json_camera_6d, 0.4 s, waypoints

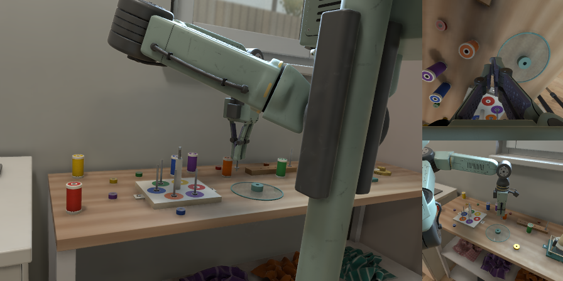R 71 35 914, -9 98 19, 78 18 -60, 3. Base. Camera 280, 9 -98 -18
{"arm": {"position": [0.071, 0.035, 0.914], "rotation": [0.618, -0.095, 0.780, 0.781, 0.182, -0.597], "gripper": 0.003}, "base": [0.000, 0.000, 0.000]}

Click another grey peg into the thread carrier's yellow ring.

{"arm": {"position": [-0.031, 0.039, 0.847], "rotation": [0.506, -0.112, 0.855, 0.858, 0.163, -0.487], "gripper": 0.000}, "base": [0.000, 0.000, 0.000]}
